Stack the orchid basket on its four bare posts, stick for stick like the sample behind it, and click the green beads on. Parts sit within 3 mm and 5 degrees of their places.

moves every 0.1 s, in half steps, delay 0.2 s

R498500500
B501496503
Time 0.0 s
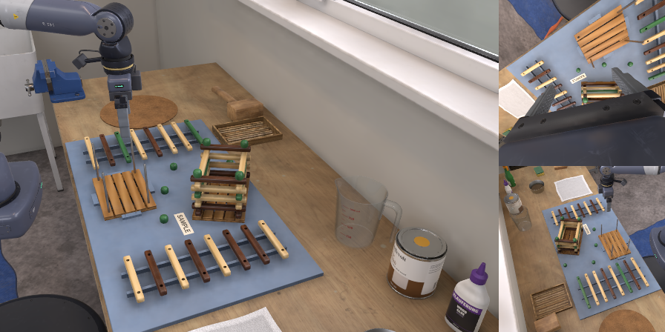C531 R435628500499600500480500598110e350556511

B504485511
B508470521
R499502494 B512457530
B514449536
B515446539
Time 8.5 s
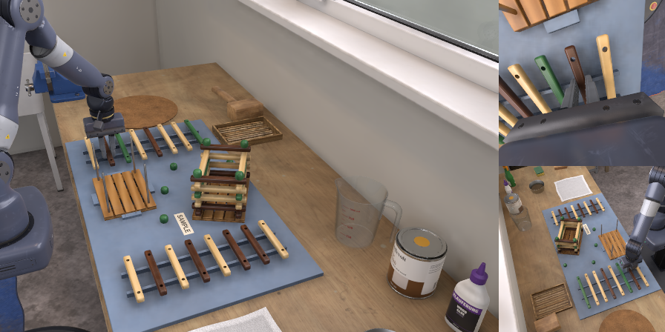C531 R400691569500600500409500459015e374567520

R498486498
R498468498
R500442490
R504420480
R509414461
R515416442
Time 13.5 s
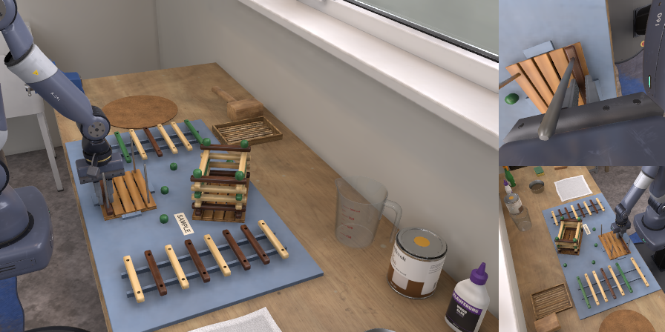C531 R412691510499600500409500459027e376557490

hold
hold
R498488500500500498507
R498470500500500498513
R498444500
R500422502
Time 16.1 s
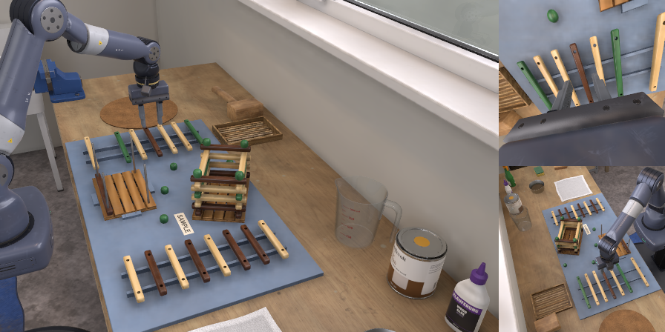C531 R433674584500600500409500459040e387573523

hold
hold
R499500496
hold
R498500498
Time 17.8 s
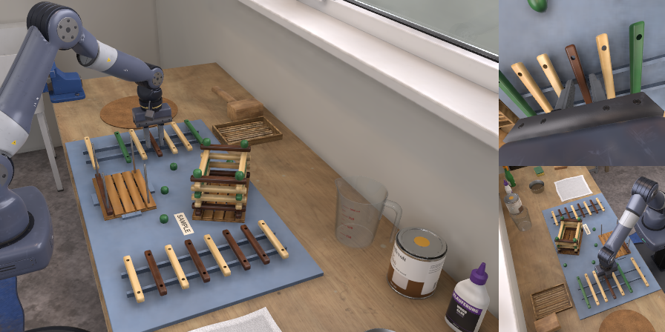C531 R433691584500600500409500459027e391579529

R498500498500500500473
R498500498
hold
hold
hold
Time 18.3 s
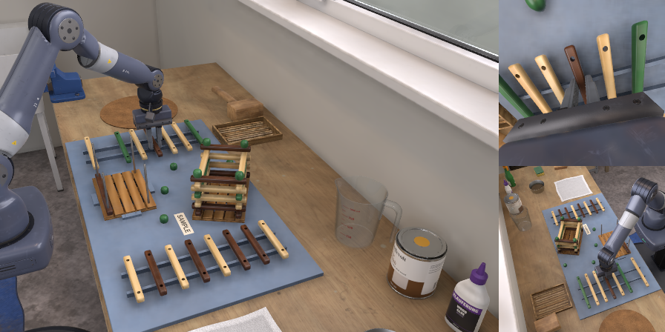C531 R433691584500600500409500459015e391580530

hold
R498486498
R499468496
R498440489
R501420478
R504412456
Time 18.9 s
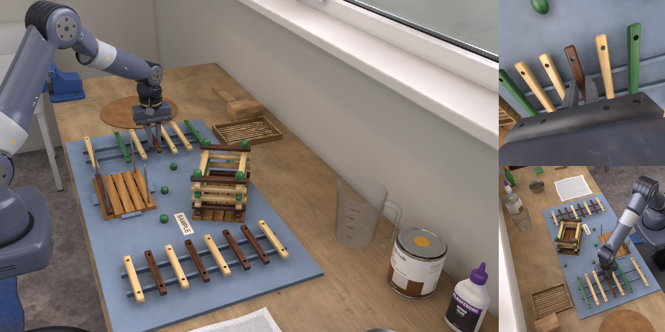C531 R433682583500600500409500459015e390576527

R506418436
R505430419
R508442408
R509454402
R508464395
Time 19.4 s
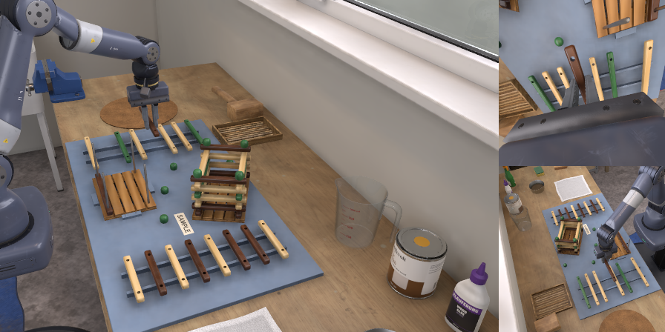C531 R436662563500600500409500459015e382564510

R509476393
R511482394
R510490400
R508498408
R507502422
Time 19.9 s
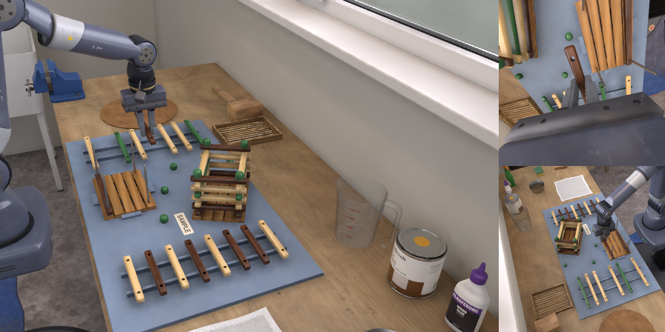C531 R438657537500600500409500459015e375558493

R505504438
R503506460
R501508476
R501506488
hold
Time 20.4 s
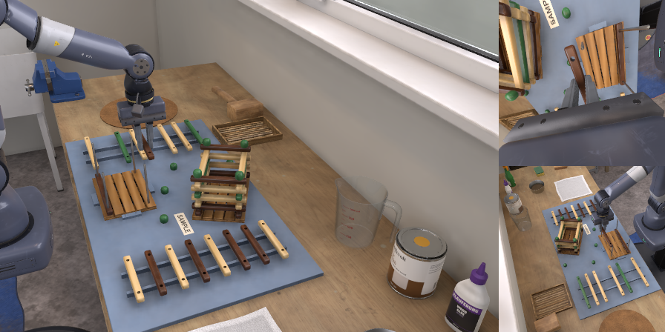C531 R439658523499600500409500459015e372556488

hold
hold
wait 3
R489500494
R480502489
R480504489
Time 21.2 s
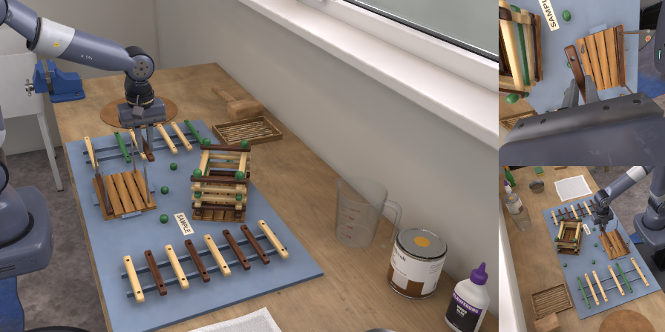C531 R438658522500600500409500459015e372556488

R483506492
R491508496
R497512497
R498516498
R498520498
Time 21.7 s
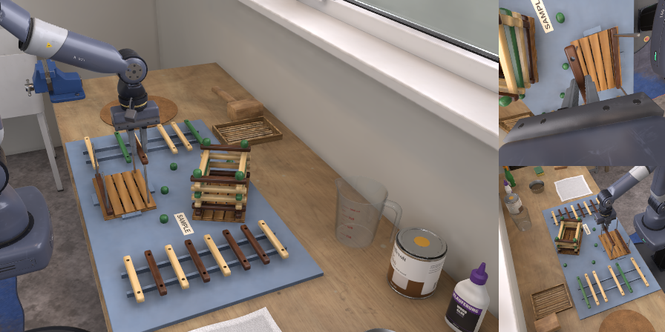C531 R436660521500600500409500459015e370556487

R498530500
R498544500
R498564498
R498578498
R498580500
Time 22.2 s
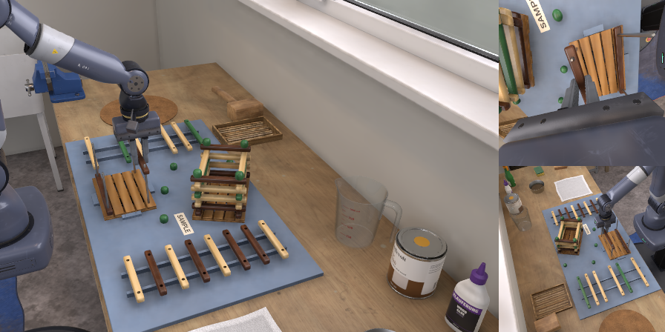C531 R436673521499600500409499459015e376557490

R498572500
R498560498
R498546498
R498532498
R498520500
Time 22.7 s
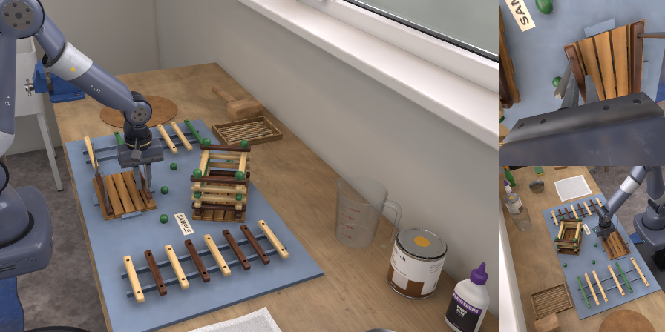C531 R436688521499600500409499459015e388562496

hold
hold
hold
R498500498500500500512
hold
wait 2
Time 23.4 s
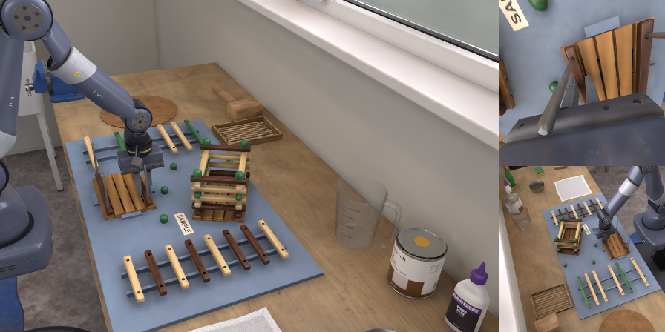C531 R436691521500600500409500459015e390563497

hold
hold
hold
hold
R498486500500500500507
R498468500500500500513
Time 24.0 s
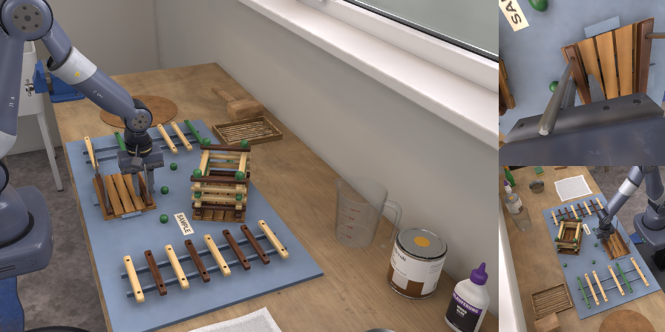C531 R436691521500600500409500459027e390563497

R498440498
R499414496
R501398488
R503396478
R507404460
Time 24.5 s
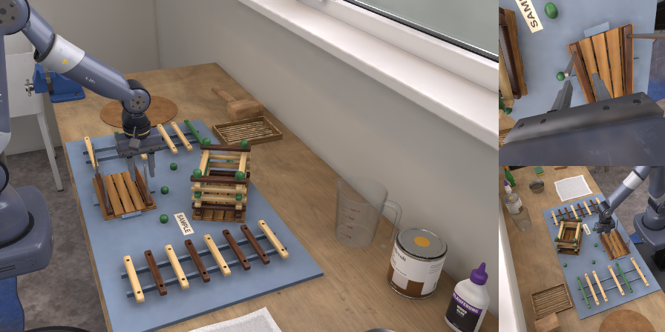C531 R436669519500600500409500459040e377558490

R513418441
R522446419
R526478401
R528500391
R528508389
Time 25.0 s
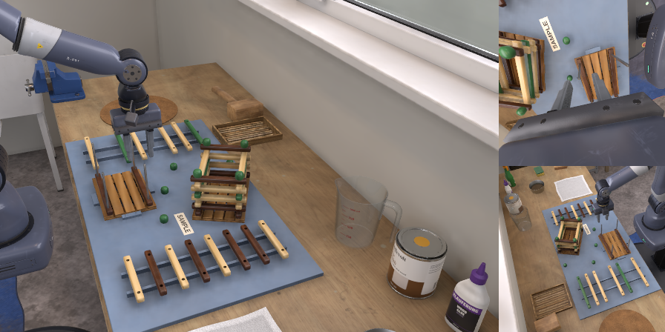C531 R441654502499600500409500459040e367555482

R528514389
R528518389
R527522393
R528526391
R527532395
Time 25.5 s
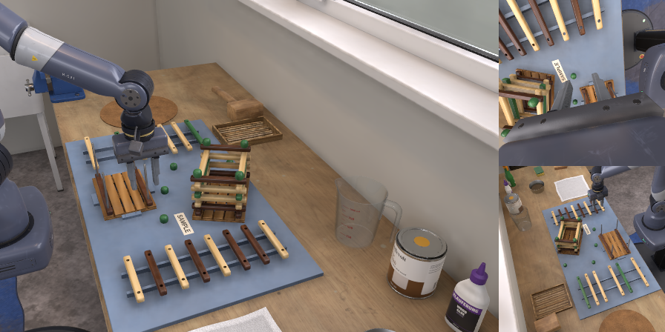C531 R449658470499600501409500459040e374556477

R526538397
R524546407
R522552419
R515552442
R508550465
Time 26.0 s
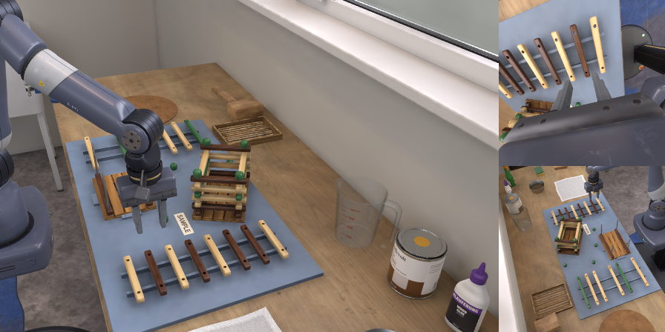C531 R455668447499600501409500459040e387561468

R504538482498500498500
R500526492
R498512498
hold
R498502502
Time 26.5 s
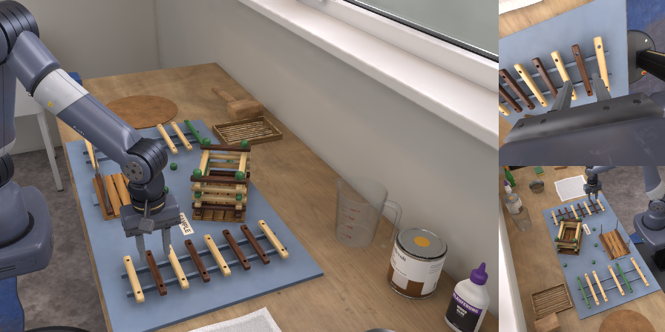C531 R457676442500600500409500459040e393564464

hold
hold
hold
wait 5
R495512503
R493524505
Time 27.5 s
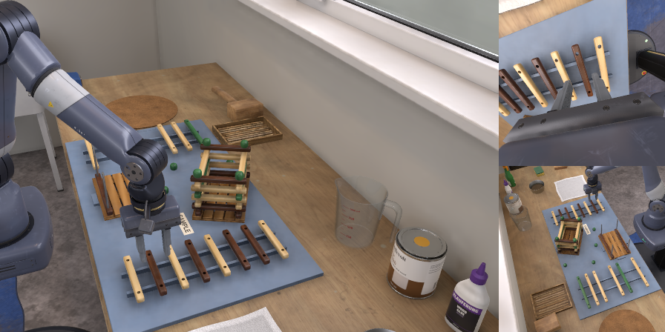C531 R457676442500600500409500459040e393564464

R493540503
R494550501
R496548501
R498540502500500500487
R498528500
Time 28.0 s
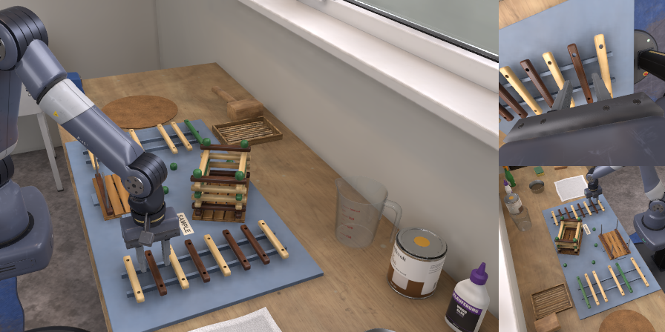C531 R456688443500600500409500459040e398567463

R498518500
hold
hold
hold
R497500497500500500473
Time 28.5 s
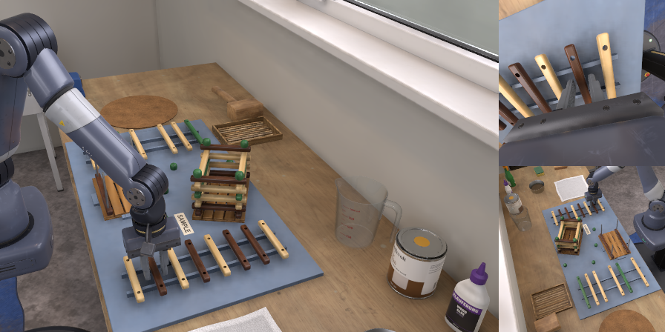C531 R456691444500600500409500459027e401568462

hold
R498500500
hold
hold
hold
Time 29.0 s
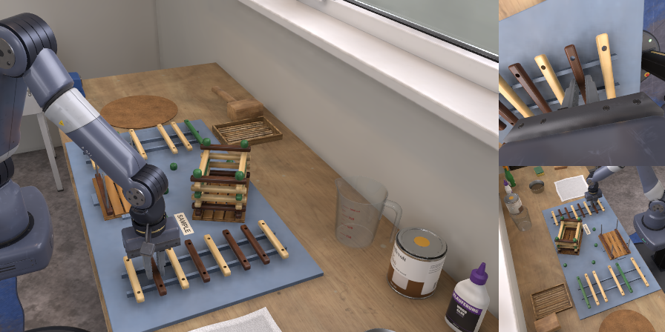C531 R456691443500600500409500459015e401568462

R498488500
R498472500500504500500
R495454503500514500500
R494444507500524500500
R491440514500532500500
R485446523500534500500
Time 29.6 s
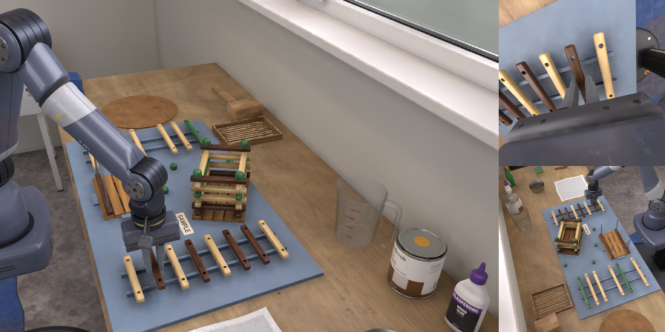C531 R455681444500600500405500469015e395565464

R481450531500536500500
R480454535500536500500
R479460540502536500500
R476466544502536500500
R476470546502536500500
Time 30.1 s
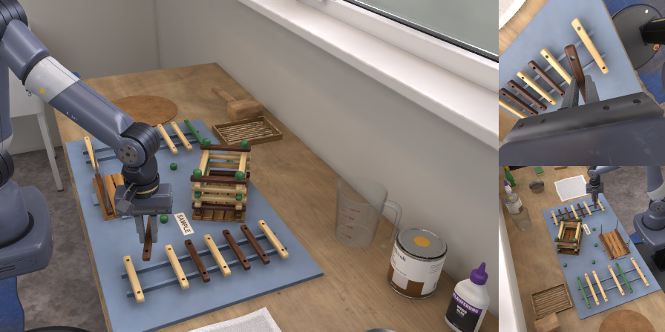C531 R451668453500600500400500502015e383559471

R475472548500538500500
R475476550500538500500
R472478551502536500500
R472482551502536500500
R472484551502536500500
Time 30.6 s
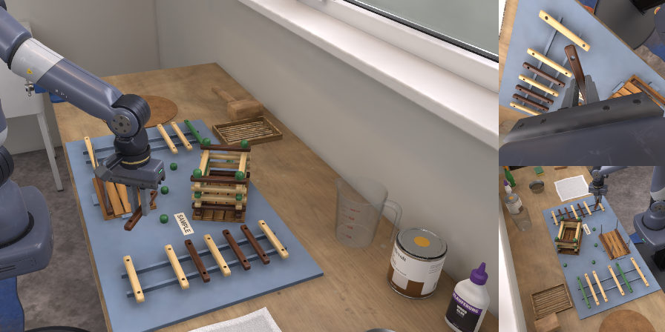C531 R445660466500600500407500536015e372556476

R472488553502536500500
R472490551500536500500
R472492553500538500500
R472494555502538500500
R472496553502536500500
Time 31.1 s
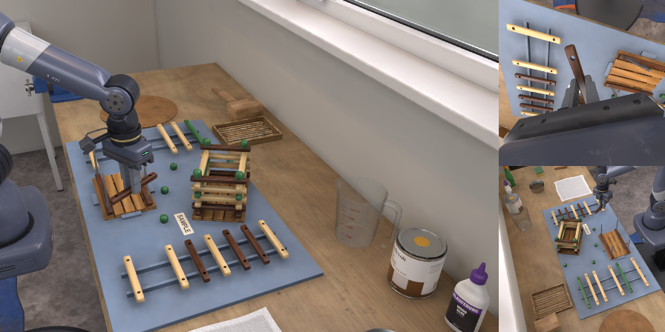C531 R439657479500600499422500563015e363554479

R472498553502536500500
R473502549502534500500
R476504544500530500500
R479504538500526500500
R483504531502520500500
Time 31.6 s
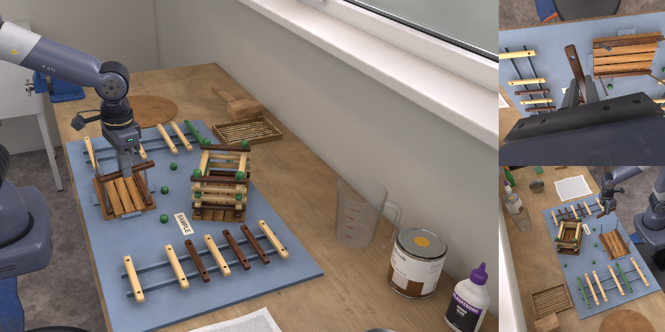C531 R431657495500600500449500586015e358554479

R487504522502512498500
R491504514500508498500
R494504509500504500500
hold
hold
